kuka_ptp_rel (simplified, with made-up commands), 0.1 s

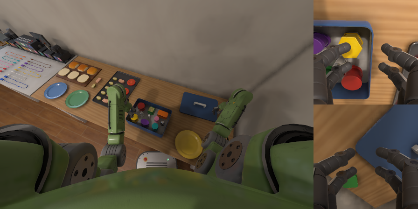R joints 38 -2 39 68 132 131 65, 423 -469 90, 1 -2 -100, 88 48 0, 32, tips 18 -24 147, 18 24 147, -18 24 147, -18 -24 147. L joints 2 -17 41 92 114 155 -2, 424 207 123, 0 -1 -100, 40 92 -1, 48, tips 19 32 147, 18 -32 147, -18 -32 147, -18 31 147. Torso joints 749. Base. Head 0 60. Camera 99 -1 818, 49 0 -87, 0 -100 0

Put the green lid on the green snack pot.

R: PTP_REL {A1 1.00, A2 2.47, A3 -1.87, A4 -1.46, A5 0.61, A6 -1.26, A7 3.68}
R: GRIP(37.1)
R: SET_thumb({thumb_x 0.0, thumb_y -1.4, thumb_z 0.0})
R: SET_index({index_x 0.0, index_y 1.9, index_z 0.0})
R: SET_middle({middle_x 0.0, middle_y 1.3, middle_z 0.0})
R: SET_ring({ring_x 0.0, ring_y -1.3, ring_z 0.0})
L: PTP_REL {A1 3.51, A2 -0.52, A3 0.78, A4 -0.43, A5 0.40, A6 -0.46, A7 -3.11}
L: GRIP(48.1)
